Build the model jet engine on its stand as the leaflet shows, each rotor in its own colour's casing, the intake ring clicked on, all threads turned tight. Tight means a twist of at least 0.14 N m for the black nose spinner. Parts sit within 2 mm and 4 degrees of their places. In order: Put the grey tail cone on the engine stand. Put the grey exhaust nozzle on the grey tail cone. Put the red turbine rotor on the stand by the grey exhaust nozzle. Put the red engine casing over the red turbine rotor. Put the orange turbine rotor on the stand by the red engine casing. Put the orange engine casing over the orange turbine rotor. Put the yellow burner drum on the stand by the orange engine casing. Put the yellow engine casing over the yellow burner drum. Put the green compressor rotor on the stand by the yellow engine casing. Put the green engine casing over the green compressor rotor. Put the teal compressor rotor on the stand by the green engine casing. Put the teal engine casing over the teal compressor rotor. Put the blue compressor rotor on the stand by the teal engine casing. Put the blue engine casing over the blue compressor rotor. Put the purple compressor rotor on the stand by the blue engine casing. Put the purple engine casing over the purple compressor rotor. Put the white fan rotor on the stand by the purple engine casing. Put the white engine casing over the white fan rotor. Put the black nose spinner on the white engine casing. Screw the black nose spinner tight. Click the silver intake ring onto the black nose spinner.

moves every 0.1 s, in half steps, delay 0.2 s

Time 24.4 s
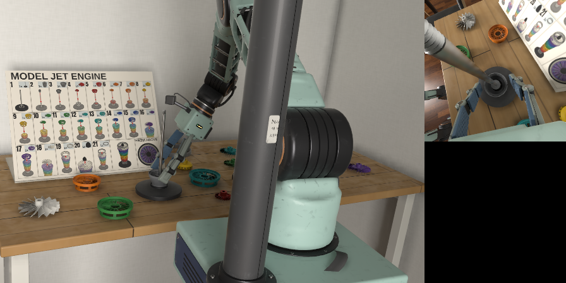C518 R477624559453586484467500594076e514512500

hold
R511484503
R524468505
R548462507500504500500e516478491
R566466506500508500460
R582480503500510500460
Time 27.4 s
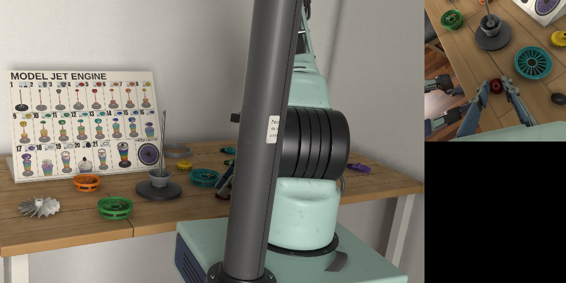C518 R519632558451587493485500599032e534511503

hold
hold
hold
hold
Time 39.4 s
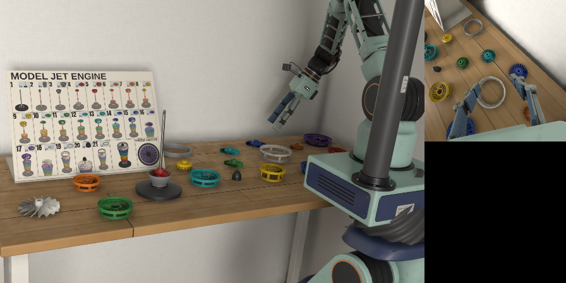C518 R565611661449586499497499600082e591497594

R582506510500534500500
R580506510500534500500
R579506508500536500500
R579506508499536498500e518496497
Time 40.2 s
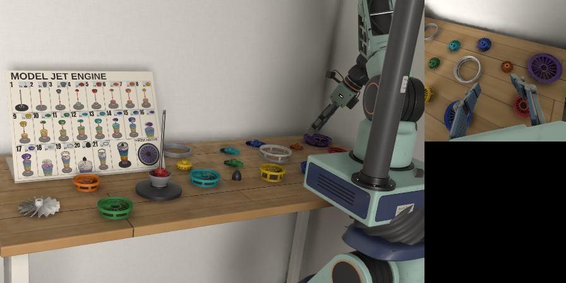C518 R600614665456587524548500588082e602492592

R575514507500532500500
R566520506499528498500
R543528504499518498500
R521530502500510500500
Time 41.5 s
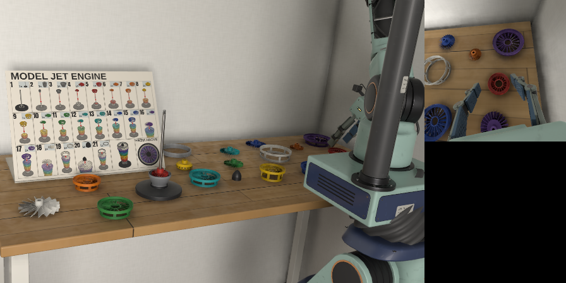C518 R622624669466587536573500568082e611498597

R501524502
R501516498
hold
hold
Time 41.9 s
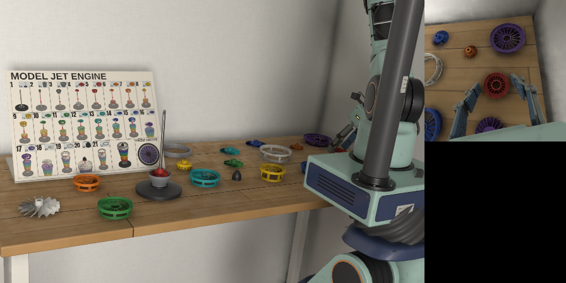C518 R622631670466587536573500568082e612502601

R498500501499500498460
R498500501499500498460
R500498500500500500460
R502498499500500500460
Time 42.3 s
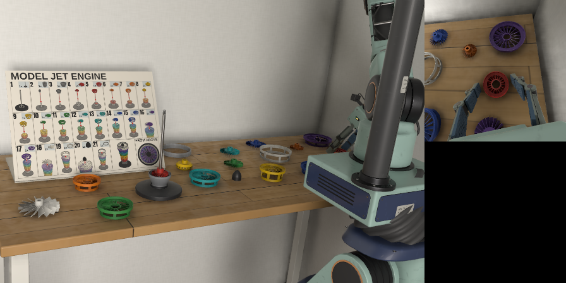C518 R622632670466587536573500568079e612503601

R501500502500500500490
R498500501500500500490
R500500500500500500490
hold
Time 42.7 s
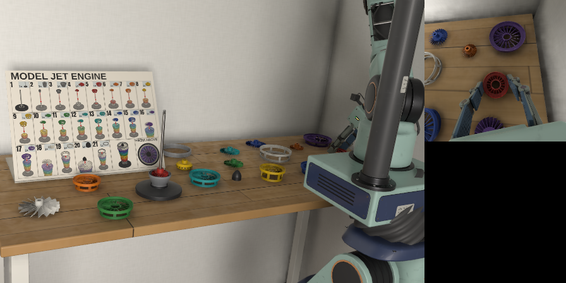C518 R622632670466587536573500568064e612503601

hold
hold
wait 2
R497478497
R492452494500496500500
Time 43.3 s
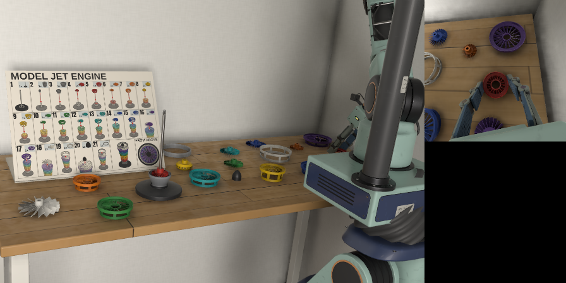C518 R622632670466587536573500568064e612503601

R474434483500490500500e477458463
R455434465500482500500e473452456
R429440448500472500500e473450450
R413452436498464501500e474456447
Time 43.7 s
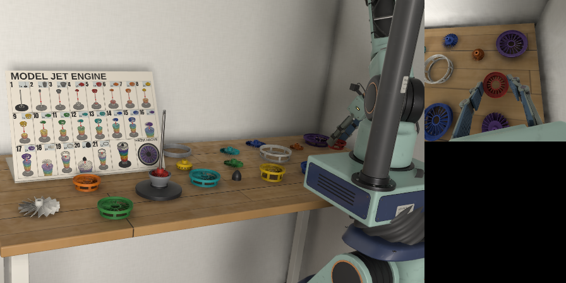C518 R620623668465587536571500571064e610497596

R403462430498460501500e477462448
R400464427498458501500e477464448
R399464423499458502500e477466448
R401466425499460502500
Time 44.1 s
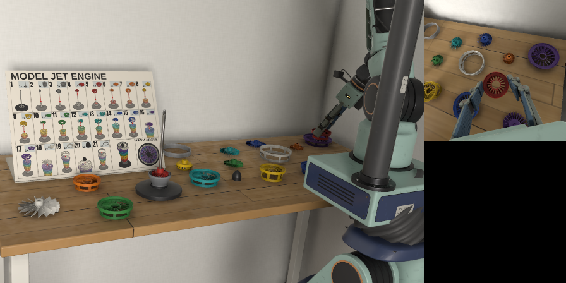C518 R599610653457587525548499588064e604486584

R400464427498458501500
R397464426498458501500
R399464423498458501500
R401464425500458500500
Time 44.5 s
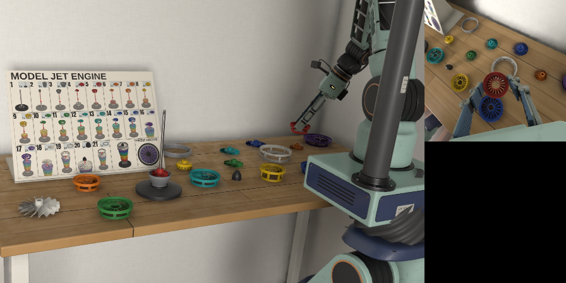C518 R577602637452587510519499598064e599479572

R400462427501458502500
R402462426499460502500
R401462425498460501500
R401464425498460501500
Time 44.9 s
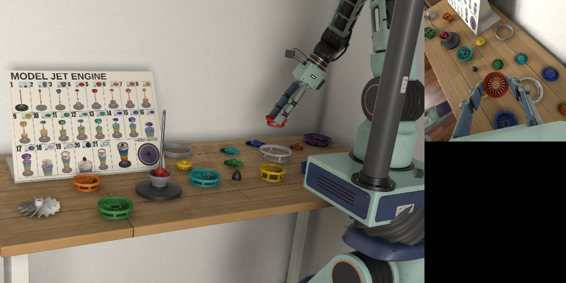C518 R555594620451587495487499599064e597474561

R402464428498460501500
R402464428499460502500
R399462425501458502500
R399462425501460502500
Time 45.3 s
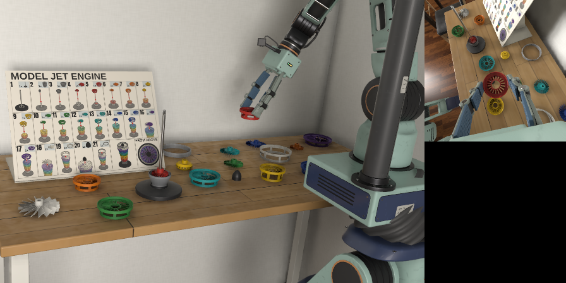C518 R534586604455587480458500591064e594473554

R404464426498460501500
R404464426498460501500e458510500
R402464426499460502500
R404464426499460502500
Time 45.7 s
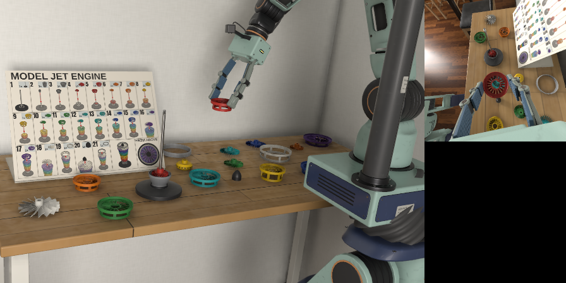C518 R512578587464587467432500573064e588473553

R404464426499460502500
R406466427499462502500
R414472433499466502500
R426482445499472502500
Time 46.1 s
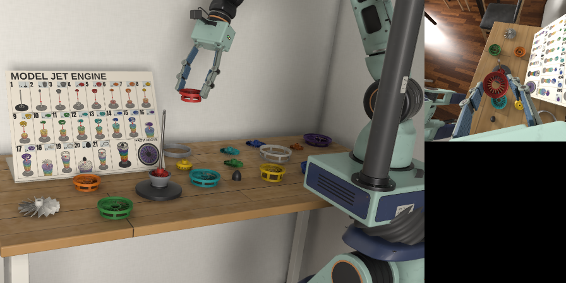C518 R491570571476587457413500549064e577477554

R450500463501480502500
R473512479501488502500
R489512491
R498508499
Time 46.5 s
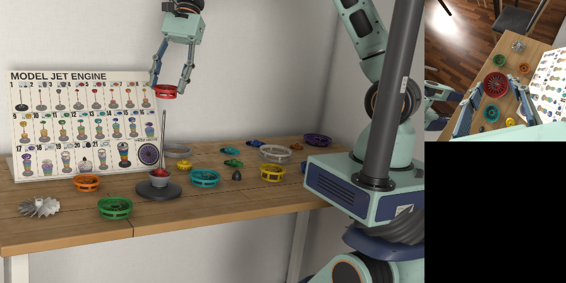C518 R477568560484587453405499531064e565484556

R500506500
hold
hold
hold
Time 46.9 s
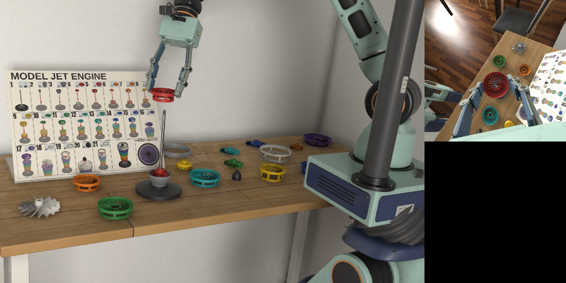C518 R476569560484587453405499530064e564485557

R504518501
R508540500499500498500
R506564500e485510504
R502578501e479516506
R502588499e476520511
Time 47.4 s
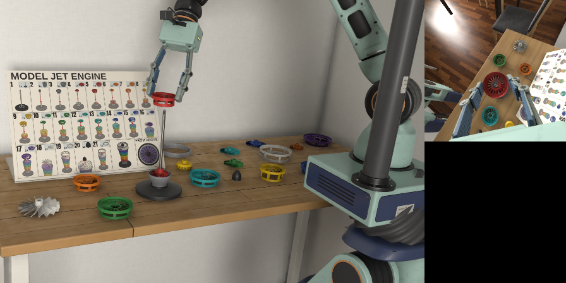C518 R477574560485587453405499530064e563485558

R502590499
R500590500
R500586500
R500584500
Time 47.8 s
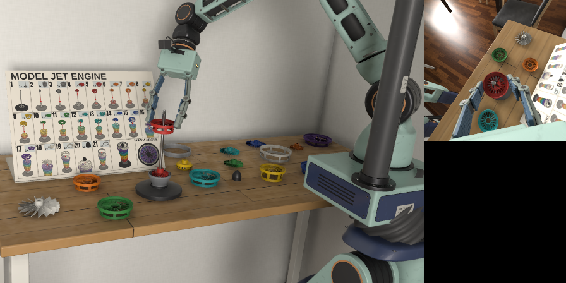C518 R477592559485587452405500530064e557490560

R502580499
R500564500
R501546502
R501528502
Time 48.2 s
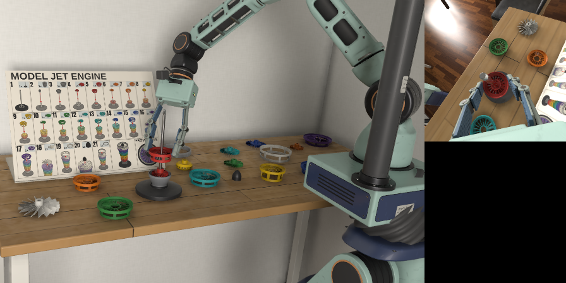C518 R477611559485587452405500530064e552497565

R500518500
R500514500e493506496
R500510500
R500506500
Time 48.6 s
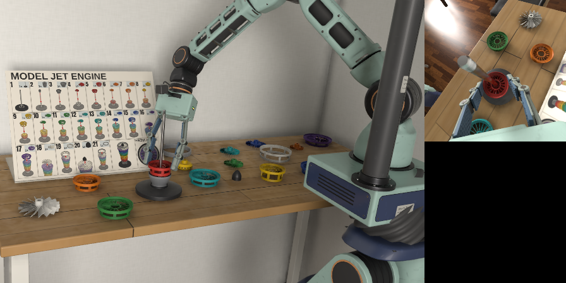C518 R477619560485587453405500530064e549501567

hold
hold
R500502500500500500518
hold
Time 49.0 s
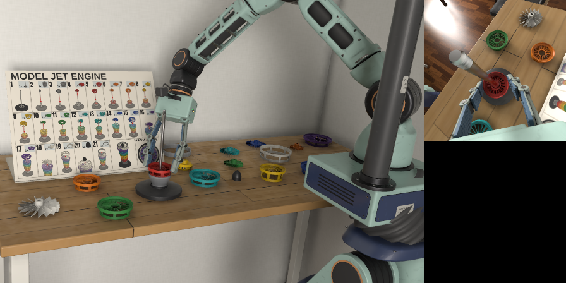C518 R477620560485587453405499530064e548501567

hold
hold
hold
hold
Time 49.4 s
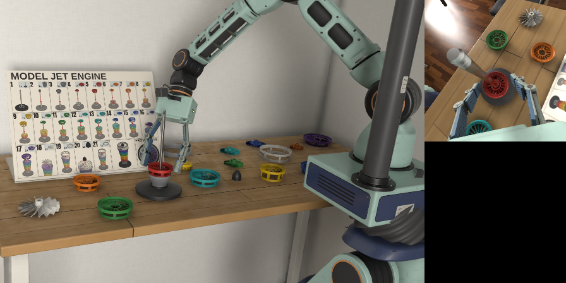C518 R477620560485587453405499530082e548501567

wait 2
R506482513
R514464527500502500500
R531456549500510500500
R549460569500518500460
R566476583500526500460
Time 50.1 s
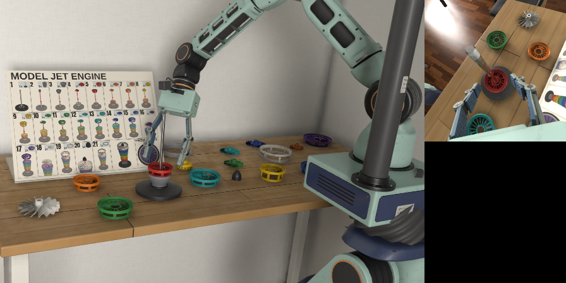C518 R479615564484587453405499532082e551499567

R578494590498532499460
R586506594498536499460e550478521
R585510592500538500471
R582510589500538500500
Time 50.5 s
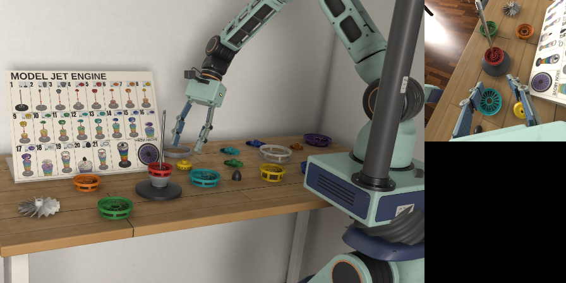C518 R495611582474587457414500552056e563492571

R585510592499536498500
R585510592499536498500
R584508590502536499500
R585508592502538499500e533500522
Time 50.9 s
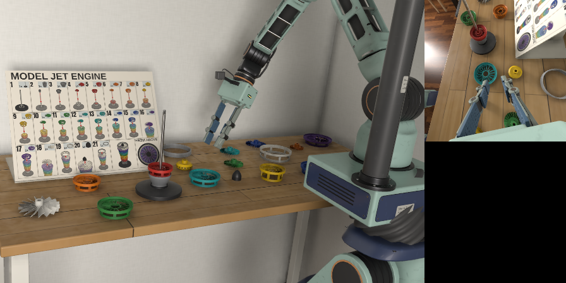C518 R511613600464586465430500571034e573489576

R585510592499536498500
R586512594499536498500
R588510595500538500500
R587510591500538500500
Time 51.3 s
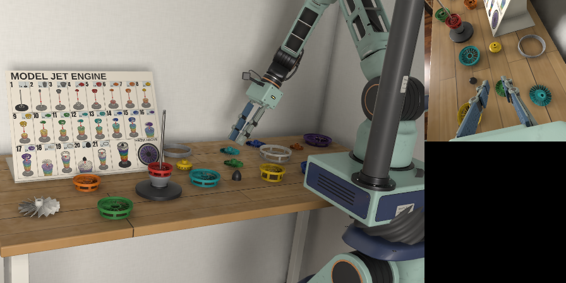C518 R532615623455586478456500590034e582489582

R585510592502538499500
R582510591502536499500e524518526
R587510593501538498500
R585508592499538498500
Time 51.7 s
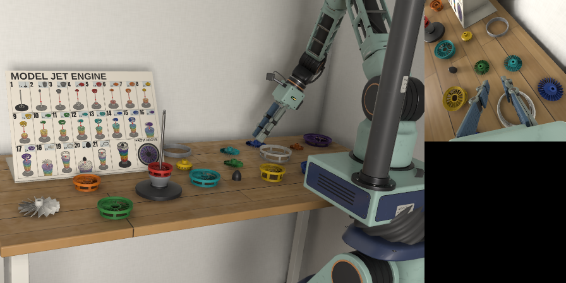C518 R551617643450586491483500599034e590492589

R587508591500538500500
R587510591502538499500
R582510589502536499500e523530531
R573508579502532499500e519530528
